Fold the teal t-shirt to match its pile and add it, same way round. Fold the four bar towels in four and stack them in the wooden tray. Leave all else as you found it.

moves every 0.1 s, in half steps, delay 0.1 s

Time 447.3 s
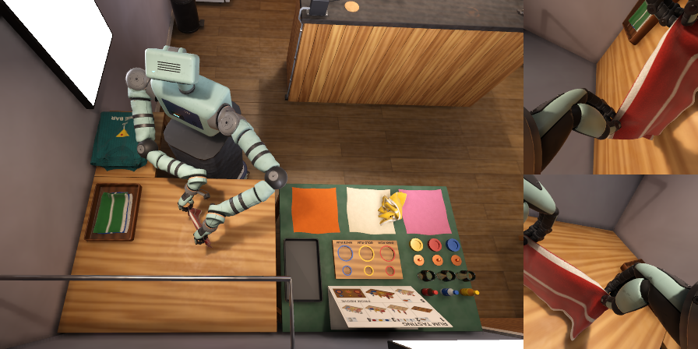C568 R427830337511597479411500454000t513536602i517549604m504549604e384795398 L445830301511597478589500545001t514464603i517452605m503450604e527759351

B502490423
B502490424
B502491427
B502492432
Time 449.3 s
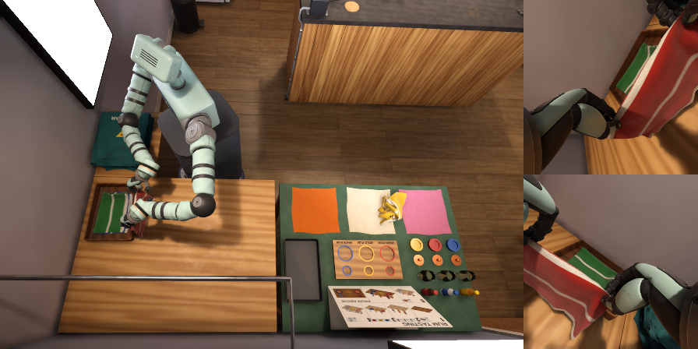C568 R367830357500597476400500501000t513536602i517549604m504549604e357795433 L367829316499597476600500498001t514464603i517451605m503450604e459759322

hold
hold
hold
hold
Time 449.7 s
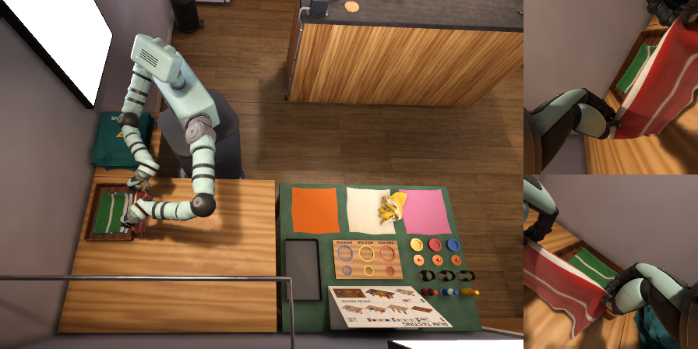C568 R367830357500597476400500501000t513536602i517549604m504549604e357795433 L367829317499597476600500498001t514464603i517451605m503450604e459759322

hold
hold
hold
hold
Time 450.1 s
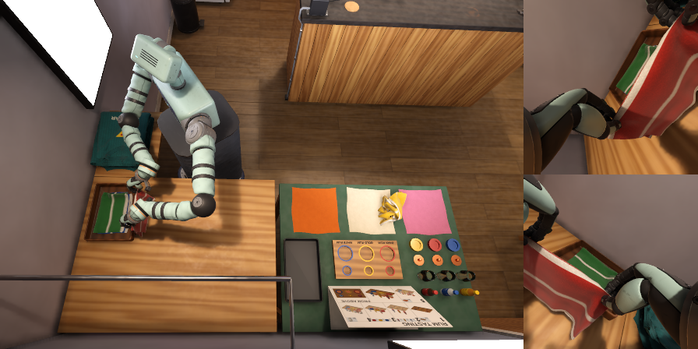C568 R367830357500597476400500501000t513536602i517549604m504549604e357795433 L367829316499597476600500498001t514464603i517451605m503450604e459759322

hold
hold
hold
hold
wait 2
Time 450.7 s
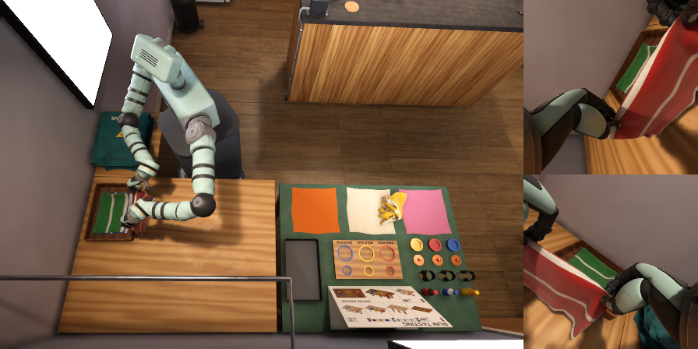C568 R367830357500597476400500501000t513536602i517549604m504549604e357795433 L367829316499597476600500498001t514464603i517451605m503450604e459759322

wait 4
R506502502 L509502501
R513508499e505490493 L516508499500498500500
R516514499500498500500e501484491 L517516497
R513520499e497482493 L514522498500496500500
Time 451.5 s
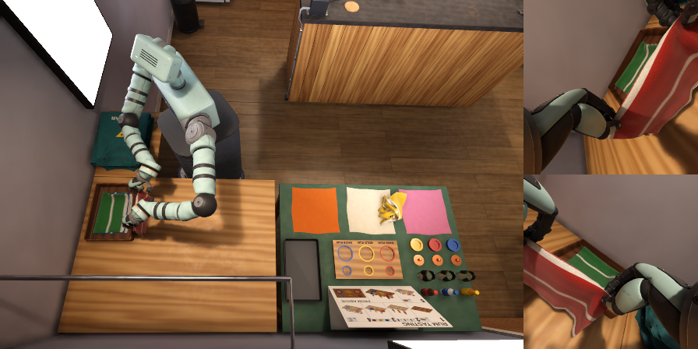C568 R369831356499597476400500501000t513536602i517549604m504549604e358795433 L369831316500597476600500499001t514464603i517451605m503450604e460759322

R502526501498498499500e493484495 L503528500
R490530503e490486497 L493530503
R484524506e488488499 L485522504
R479514505e486488500 L479514505
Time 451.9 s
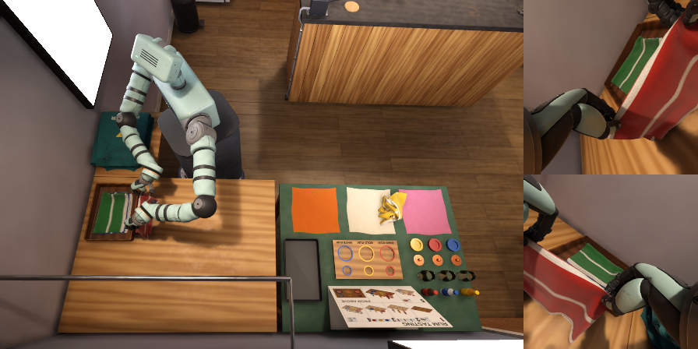C568 R369838356500597476400500500000t513536602i517549604m504549604e356792432 L369838315500597476600500501001t514464603i517451605m503450604e459763322

R475506507e482484502 L474510506
R471506509e477480501 L471506506
R467504508e476476503 L467502508
R463502511e475486507 L463502511
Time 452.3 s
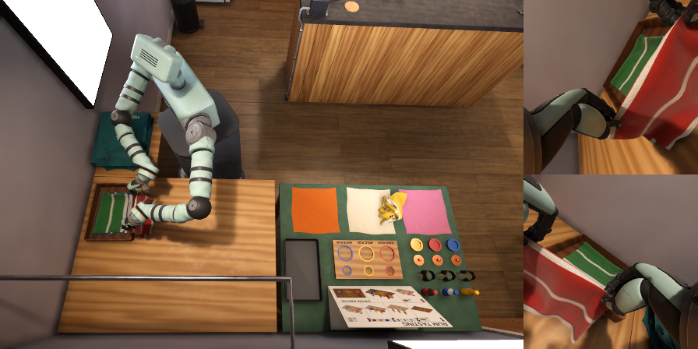C568 R363841357500597476400500500000t513536602i517549604m504549604e352788432 L363841316500597476600500501001t514464603i517451605m503450604e454766322

R462500512 L461502509
R462502512 L463504511
R463502511 L463502511
R463502511 L463502511
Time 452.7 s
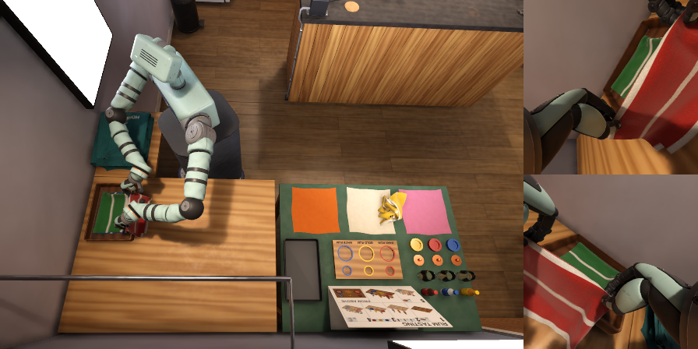C568 R354842358500597476400500500000t513536602i517549604m504549604e346786435 L354842318500597476600500501001t514464603i517451605m503450604e446770322

R466504510 L466502510
R466504510 L467504508
R466504510 L467504508
R466504510 L466502510
